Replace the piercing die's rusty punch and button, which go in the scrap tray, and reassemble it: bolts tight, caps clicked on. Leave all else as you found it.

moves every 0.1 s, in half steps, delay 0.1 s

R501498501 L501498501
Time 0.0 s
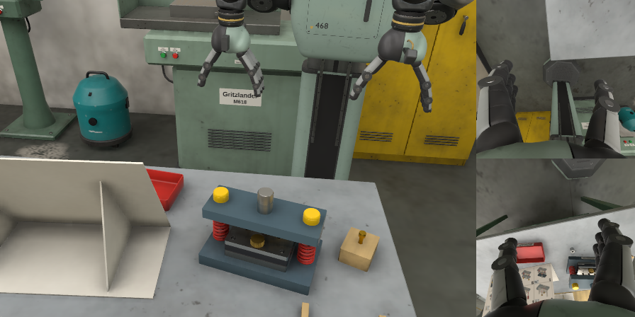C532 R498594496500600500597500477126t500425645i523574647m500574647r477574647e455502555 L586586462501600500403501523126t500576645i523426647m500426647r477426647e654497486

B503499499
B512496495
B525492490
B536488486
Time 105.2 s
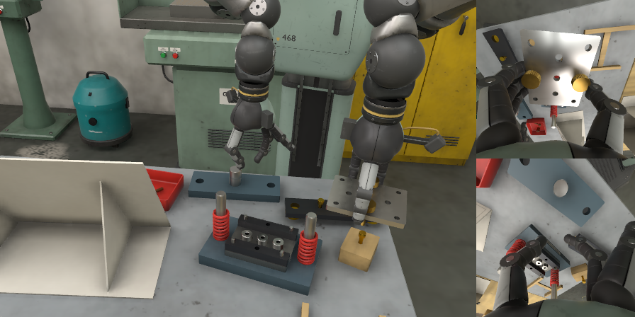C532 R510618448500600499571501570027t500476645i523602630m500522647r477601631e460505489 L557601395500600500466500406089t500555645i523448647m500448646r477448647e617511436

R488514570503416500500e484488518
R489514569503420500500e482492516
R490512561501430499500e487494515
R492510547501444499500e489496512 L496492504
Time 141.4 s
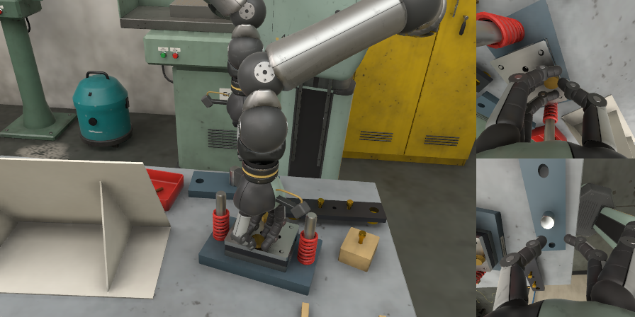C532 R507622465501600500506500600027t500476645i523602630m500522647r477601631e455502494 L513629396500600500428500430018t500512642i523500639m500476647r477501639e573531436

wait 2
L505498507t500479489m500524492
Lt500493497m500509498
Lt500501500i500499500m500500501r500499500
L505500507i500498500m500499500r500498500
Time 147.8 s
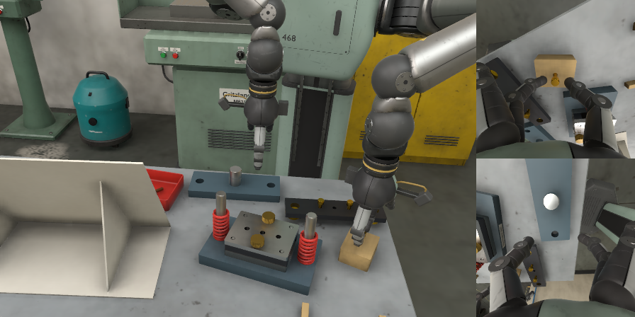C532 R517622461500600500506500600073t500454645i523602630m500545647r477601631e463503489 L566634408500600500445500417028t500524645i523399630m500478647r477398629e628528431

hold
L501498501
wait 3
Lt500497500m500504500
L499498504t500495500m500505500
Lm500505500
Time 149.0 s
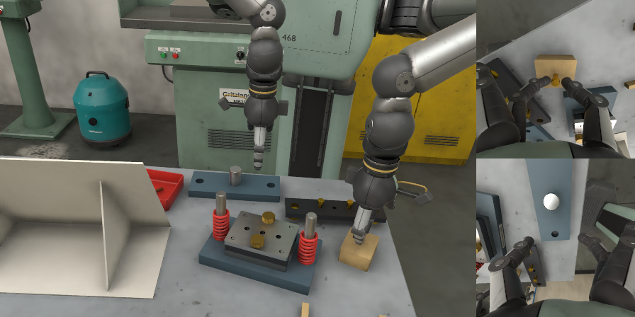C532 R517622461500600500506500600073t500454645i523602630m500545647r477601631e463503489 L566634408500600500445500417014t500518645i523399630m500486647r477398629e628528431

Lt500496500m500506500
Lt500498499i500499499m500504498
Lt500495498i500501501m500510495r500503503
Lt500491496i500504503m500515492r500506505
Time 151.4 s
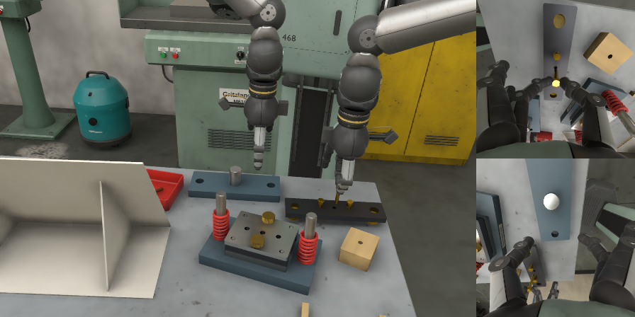C532 R517622461500600500506500600073t500454645i523602630m500545647r477601631e463503489 L559625436500600500494500400008t500515644i523422645m500489646r477422645e627524432

L497506503
L497508503
L499508504
L500508503
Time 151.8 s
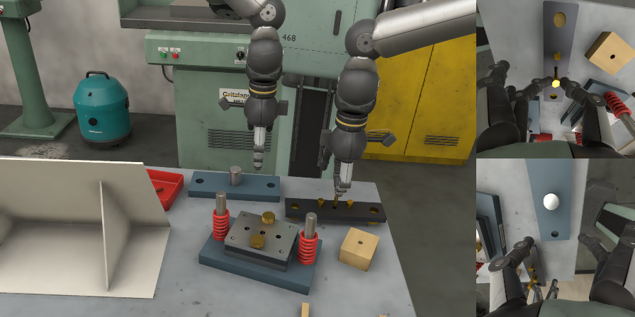C532 R517622461500600500506500600073t500454645i523602630m500545647r477601631e463503489 L559627437500600501494501400008t500515644i523422645m500489646r477422645e625525431

L500508503
L500508503
L500508503
L499508501
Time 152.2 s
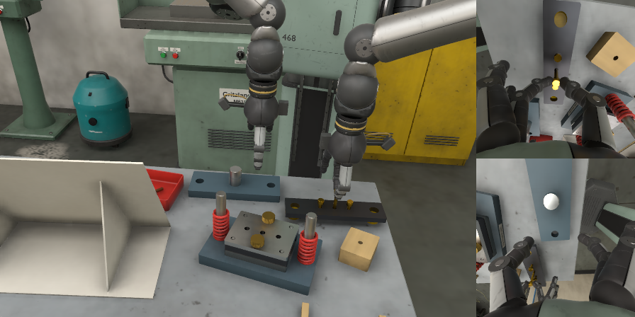C532 R517622461500600500506500600073t500454645i523602630m500545647r477601631e463503489 L559629437500600501494501400008t500515644i523422645m500489646r477422645e625526430

L500510503
L500510503
L501508501
L501508501
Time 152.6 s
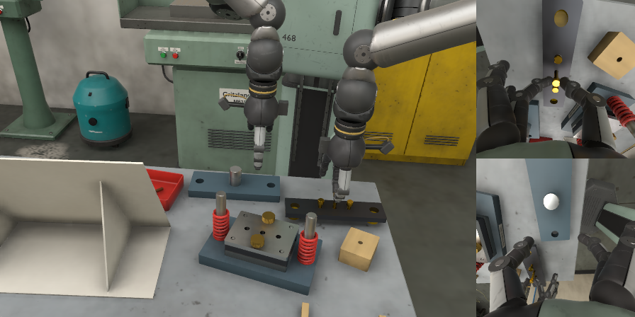C532 R517622461500600500506500600073t500454645i523602630m500545647r477601631e463503489 L559632437500600501494501400008t500515644i523422645m500489646r477422645e624528430

L500508503
L499508501
L499508501
L500508503
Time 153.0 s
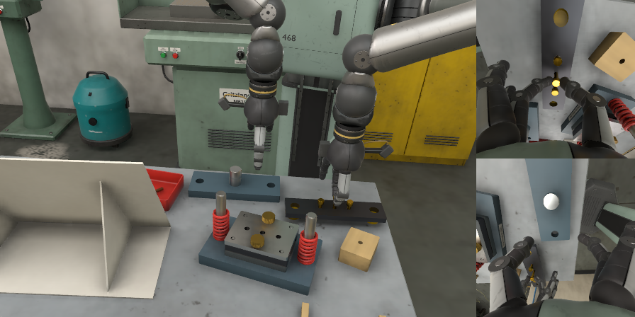C532 R517622461500600500506500600073t500454645i523602630m500545647r477601631e463503489 L559634437500600501494501400008t500515644i523422645m500489646r477422645e624529429

L500508503
L500508503
L499506501
hold
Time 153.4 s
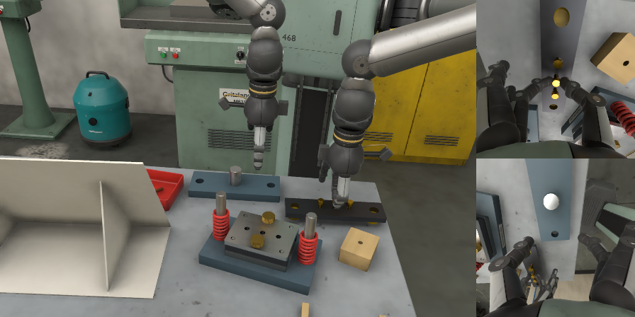C532 R517622461500600500506500600073t500454645i523602630m500545647r477601631e463503489 L559636437500600501494501400008t500515644i523422645m500489646r477422645e623531429

hold
L500498503
hold
Lt500495498m500508497
L500496503t500499500m500501500
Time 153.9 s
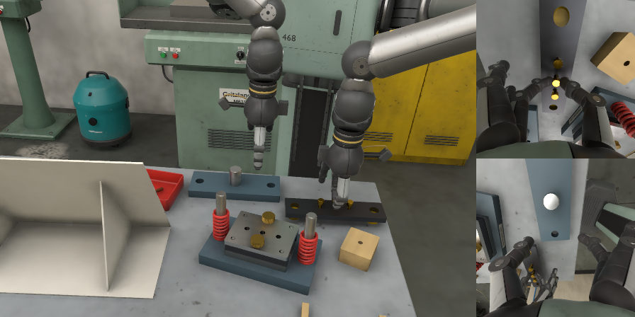C532 R517622461500600500506500600073t500454645i523602630m500545647r477601631e463503489 L559636437500600501494501400008t500515644i523422645m500489646r477422645e623531429

Lt500501500m500499500
Lt500501500
Lt500501500m500500499
Lt500501500m500500499
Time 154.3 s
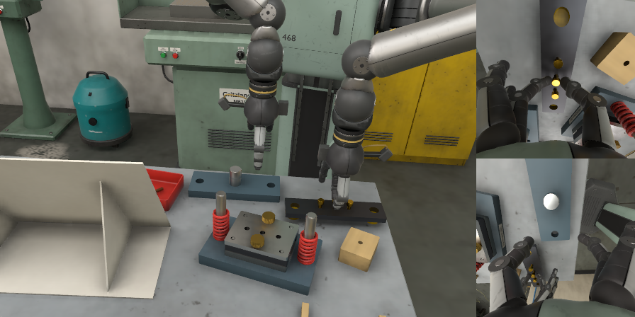C532 R517622461500600500506500600073t500454645i523602630m500545647r477601631e463503489 L559636437500600501494501400012t500517645i523422645m500487647r477422645e624530429

R510502492 L501486501t500505500i500498499m500495500r500498499
R526508475 L501462501t500510500i500488493m500490500r500488494
R542512457 L524456500t500512500i500483491m500488500r500483491
R555516442e562522459 L565474497t500513500i500484490m500488500r500486492e568486521
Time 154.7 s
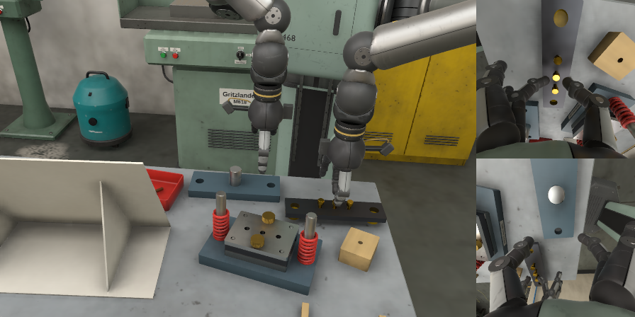C532 R522624456500600500506500600073t500454645i523602630m500545647r477601631e468506484 L561630437500600501494501400028t500524645i523412640m500479647r477412640e627527431

R563518433e573526458 L588492496t500512500i500488491m500488500r500487491e586498527
R567520431 L585498496t500512500i500496496m500488500r500491493e581506527
R561518439 L555498499499500499500t500512500i500495496m500488500r500493494
R546514450 L521498500t500513500m500488500
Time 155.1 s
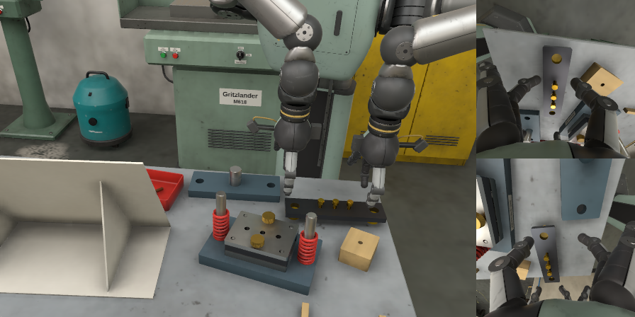C532 R536628442500600501506499600073t500454645i523602630m500545647r477601631e483512476 L577629435500600500494500400055t500538645i523405635m500465647r477399631e644527436

R527508467 Lt500510500i500497497m500490500r500498498
R511502485 Lt500506500i500496496m500494500r500497497
Li500496496
Lt500501500
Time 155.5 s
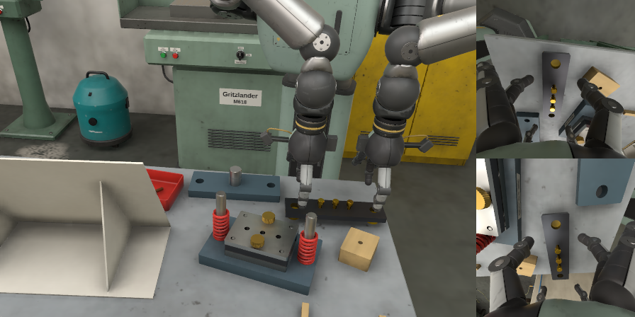C532 R540629437500600500506500600073t500454645i523602630m500545647r477601631e488514474 L577629435500600500494500400073t500546645i523403634m500455647r477400631e644527436

hold
hold
R501516501 L499516501
R504534501 L499536501
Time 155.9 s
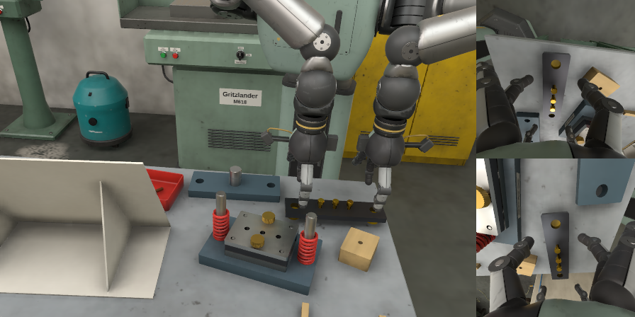C532 R540631437500600500506500600073t500454645i523602630m500545647r477601631e488515474 L577630435500600500494500400073t500546645i523402633m500455647r477400631e644528436

R504544501 L500546503499500501500
R501544501 L500544503
R500536503 L500536503
R497524503 L500524503
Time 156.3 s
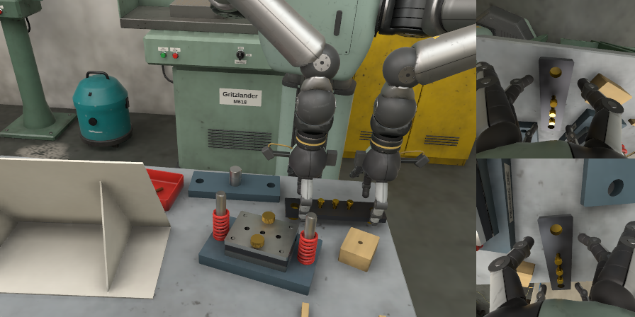C532 R541640437500600500506500600073t500454645i523602630m500545647r477601631e490521471 L578640435500600500494500400073t500547645i523402633m500455647r477400631e642534434

R497512503 L497512503
L497502503
hold
hold
Rt500503500m500497500r500502498 Lt500497500m500503500r500498498
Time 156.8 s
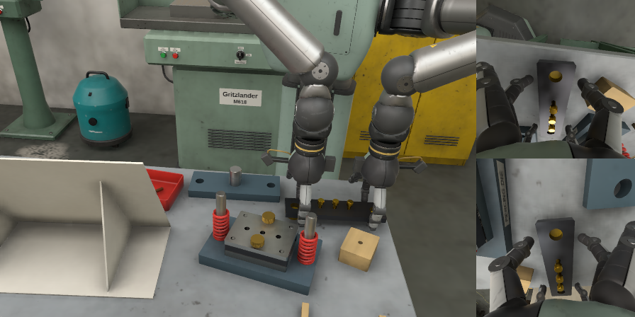C532 R541642437500600500506500600073t500454645i523602630m500545647r477601631e490523470 L578642435500600500494500400073t500547645i523402633m500455647r477400631e642535433

Rt500506500m500494500 Lt500493500m500507500
Rt500509500m500490500 Lt500490500m500510500
Rt500511500m500489500 Lt500489500m500511500
Rt500511500m500488500 Lt500489500m500512500r500497497
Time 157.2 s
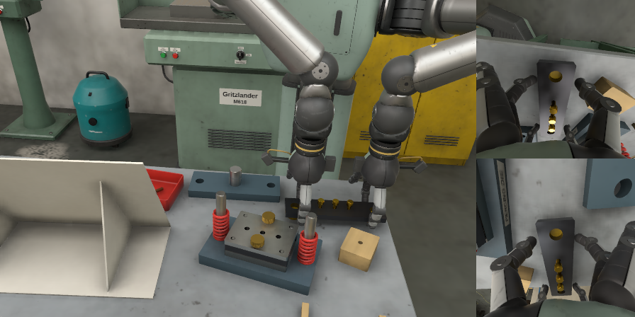C532 R541642437500600500506500600057t500462646i523602630m500537647r477600632e490523470 L577642435500600500494500400056t500538645i523402633m500464647r477401632e642535433

Rt500501499m500497499 Lt500498499m500504499
Rt500506498i500498502m500486497r500501499 Lt500493498i500497498m500514496r500499499
Rt500515496i500495504m500472492r500498502 Lt500484496i500501500m500528492r500502501
Rt500522494i500494505m500465488r500495504 Lt500477494i500504503m500535488r500504503
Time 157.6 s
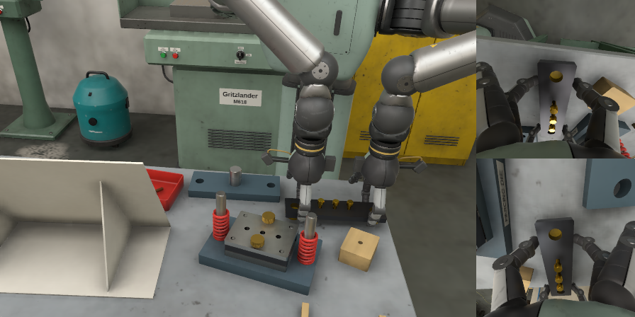C532 R541642437500600500506500600051t500465645i523600631m500533647r477599633e490523470 L578642435500600500494500400051t500536645i523402633m500467646r477403634e642535433

Ri500494505r500493505 Li500506505r500505504
Rt500525493i500494505m500463487r500493505 Lt500474493i500507505m500536487r500504503
Ri500494505r500493505 Lt500475493i500507505
R500494503i500494504r500493504 Li500506504r500502501
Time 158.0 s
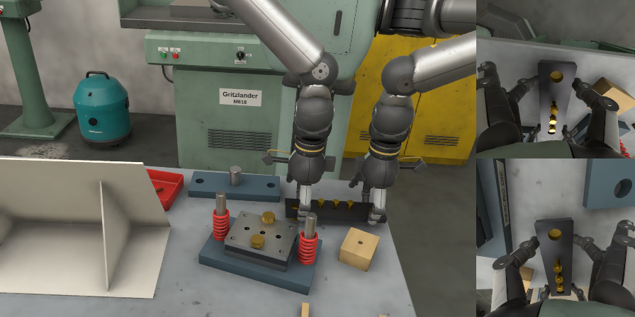C532 R541642437500600500506500600049t500466645i523593637m500533647r477591638e490523470 L578642435500600500494500400049t500535645i523409639m500468646r477409639e642535433

R500490503m500463486r500494504 L500492503i500506504
R500486503i500497502 L500486503
R499482501i500496503r500496502 L497482503r500504502
R497472503i500496503r500499501 L497472503i500501500r500505503
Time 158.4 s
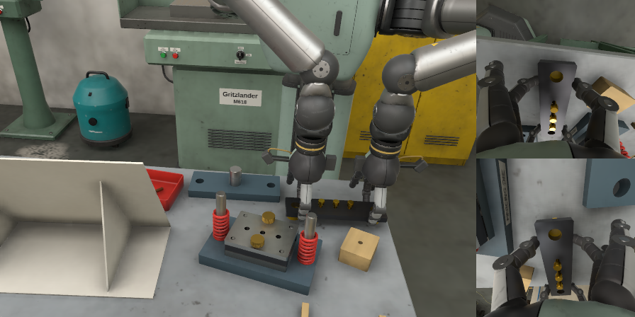C532 R541640437500600500506500600049t500466645i523589640m500533647r477585642e490522471 L578640435500600500494500400049t500535645i523415642m500468646r477412640e643535434

R497452503i500499501r500499500 L497454503e503470508
R486434495500502500500i500502499 L485438492500502500500r500505502
R467424483500506500500r500501499 L463422475500506500500i500503501
R446428473500510500500r500498501 L443424456500512500500i500504502r500503501
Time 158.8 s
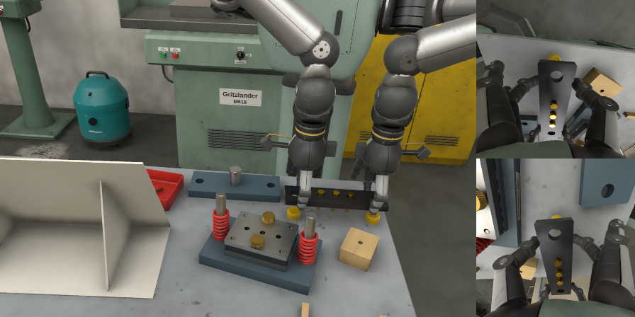C532 R537628435500600500508500600049t500466645i523588641m500533647r477584643e486514474 L574629432499600500492500400049t500535645i523416642m500468646r477418643e641527435

R432438462500514500500 L426434444500514500500i500505502r500504502
R424446459500516500500 L420444439500514500500e420464490
R426446457499516499500 L419446438500516500500i500503501
R429446460499514499500 L422448440500516500500
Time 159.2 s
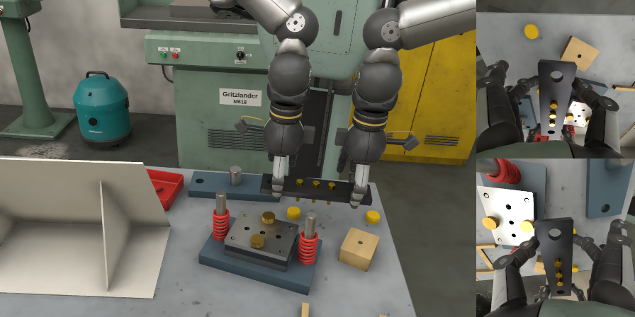C532 R522617425500600500519500598049t500466645i523589640m500533647r477582644e478509479 L558617419500600501481501402049t500535645i523421645m500468646r477422645e626520433

R429446460499514501500 L421446442499514501500
R427446458499516501500 L418446439497516500500
R427446456500516500500 L416448438497516500500
R437470462500512500500 L428470448499512501500
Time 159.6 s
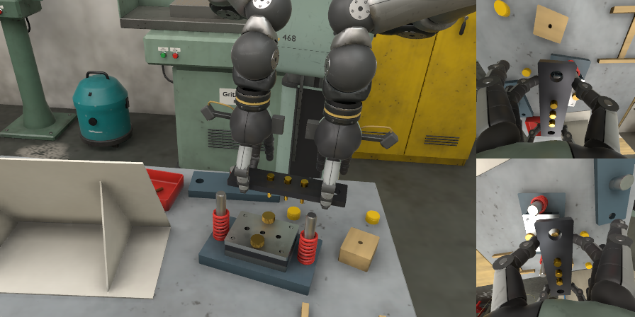C532 R505606416500600501530499595049t500466645i523589640m500533647r477582644e474506482 L541606405500600500470500405049t500535645i523422645m500468646r477422645e607515433

R456508474497508500500e489530485 L449508464499510501500
R481526488e488538481 L474526482
R497514497499502501500e498524487 L491516495
Re507508493
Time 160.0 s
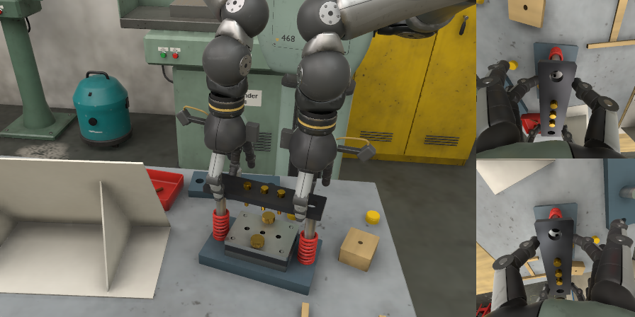C532 R498610412500600500534500594049t500466645i523589640m500533647r477582644e471511480 L533610399500600500465500406049t500535645i523422645m500468646r477422645e598518433

hold
hold
L500496503500500500500
R503498500
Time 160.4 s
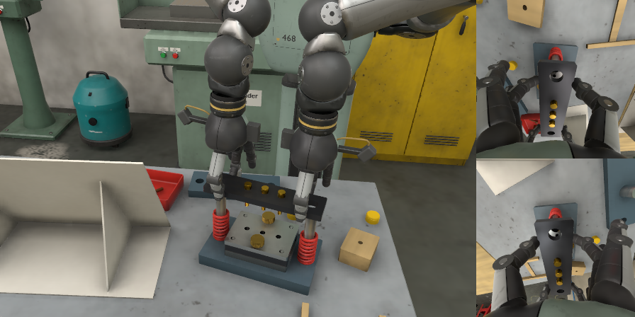C532 R499609412500600500535500594049t500466645i523589640m500533647r477582644e472511480 L534609399500600500465500406049t500535645i523422645m500468646r477422645e598518433

hold
hold
hold
hold
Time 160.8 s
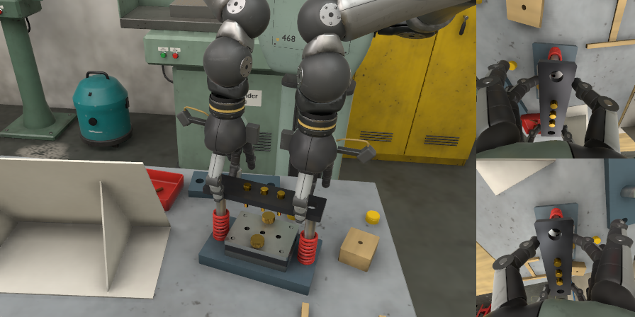C532 R499609412500600500535500594049t500466645i523589640m500533647r477582644e472511480 L534609399500600500465500406049t500535645i523422645m500468646r477422645e598518433

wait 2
R507498504 L503498506
R509502505500498497500 L505502507
R509504505 L506504508501498499500
R507506504 L503506508
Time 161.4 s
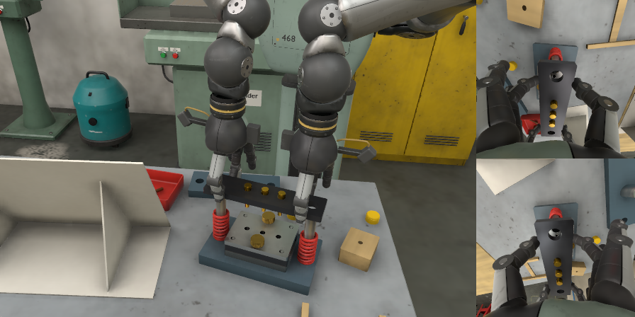C532 R499610412501600500534499594049t500466645i523589640m500533647r477582644e471511480 L534610399500600500465500406049t500535645i523422645m500468646r477422645e599518433

R506506505 L502506507
R504506504 L502506504
R506506503 L502506504
R506506503 L502508504
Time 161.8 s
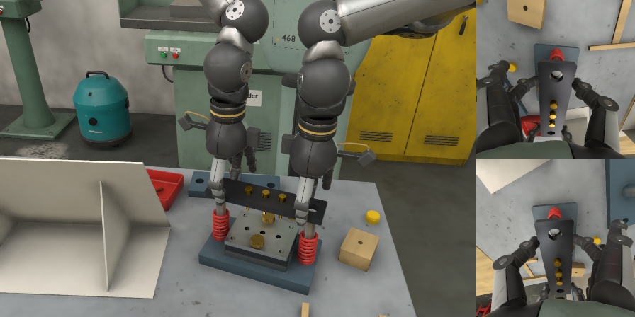C532 R499612412501600500534499594049t500466645i523589640m500533647r477582644e471513479 L534612400501600501466501406049t500535645i523422645m500468646r477422645e598519432

R506506503 L502508504
R506506503 L502506504
R504506504 L500506506
R504506504 L500506506
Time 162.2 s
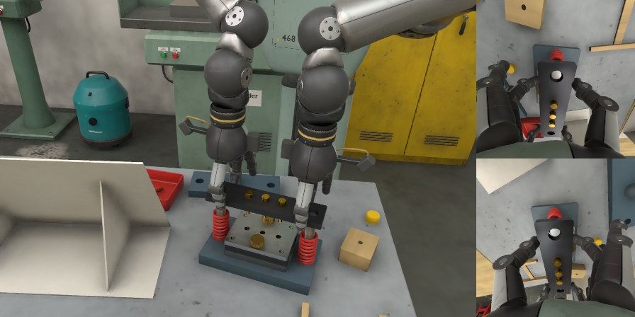C532 R499615412501600500534499594049t500466645i523589640m500533647r477582644e470514479 L535614400501600501466501406049t500535645i523422645m500468646r477422645e598521432

R504508504 L500506506
R506508503 L502508504
R506506503 L502508504
R506506503 L502506504
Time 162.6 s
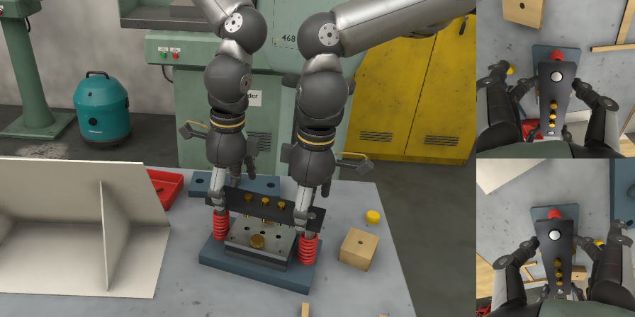C532 R499617412501600500534499594049t500466645i523589640m500533647r477582644e470515478 L534617400501600501466501406049t500535645i523422645m500468646r477422645e598522431

R506506503 L502506504
R506506503 L502506504
R506506503 L502506504e490504499
R506506503 L500506506e492502500
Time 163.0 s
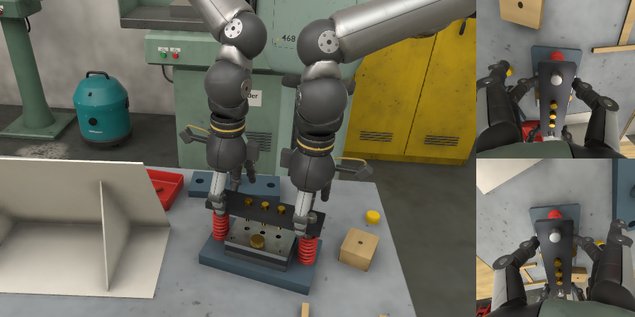C532 R499619412501600500534499594049t500466645i523589640m500533647r477582644e470516478 L535619400501600501466501406049t500535645i523422645m500468646r477422645e598523431

R504506504 L500506506
R504506504 L500506506
R506506503 L502506504
R506506503 L502508504
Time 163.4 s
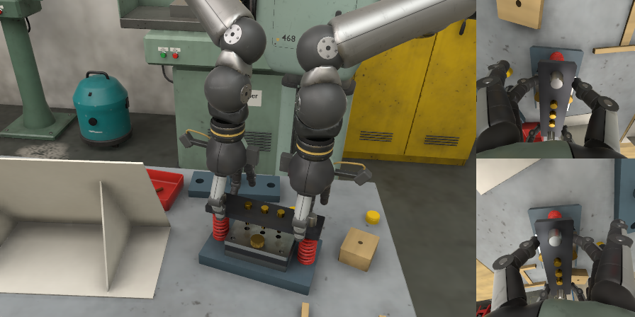C532 R499621412501600500534499594049t500466645i523589640m500533647r477582644e470518477 L534621400501600501466501406049t500535645i523422645m500468646r477422645e598524431

R506506503 L502508504
R506506503 L500506506
R506506503 L500506506
R506506503e501522490 L500506506
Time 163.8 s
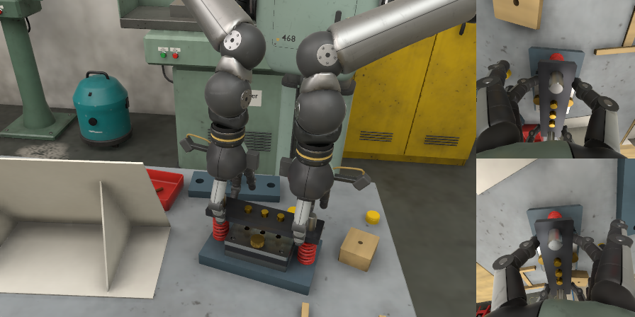C532 R499624412501600500534499594049t500466645i523589640m500533647r477582644e470519476 L534623400501600501466501406049t500535645i523422645m500468646r477422645e598525430

R506504503
L502498504
hold
hold
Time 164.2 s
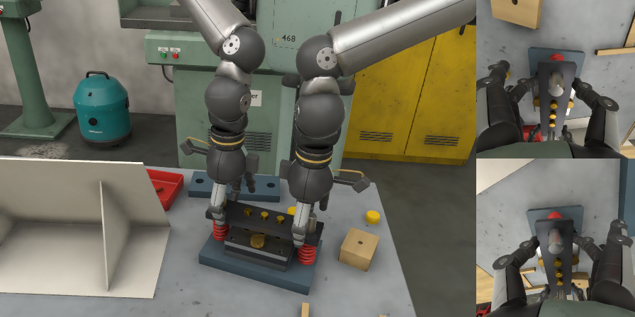C532 R499625412501600500534499594049t500466645i523589640m500533647r477582644e469521476 L534624400500600501466501406049t500535645i523422645m500468646r477422645e598525430

R507502504t500515497m500477494r500499500 L502502504t500485497m500523494
Rt500503500m500496500r500499500 L500504506t500497500m500504500
Rt500499500m500501500r500501500 Lt500501500m500499500
Rr500501500
Rt500499500 Lt500501500
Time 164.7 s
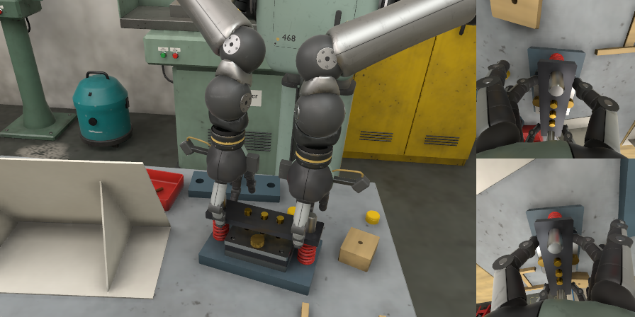C532 R500625412501600500534500594053t500464645i523589640m500535647r477582644e469521476 L534624400500600500466501406053t500536645i523422645m500466647r477422645e597526430

R502498504m500501500 L504498504m500499500
R502472504t500497500m500504500 L504472504t500504500m500497500
R500440506t500492500i500506496m500508500r500509494 L503440506t500508500i500489494m500492500r500489494
R497414516500498500500t500489500i500507495m500510500r500515490 L499414516t500511500i500483491m500490500r500484491
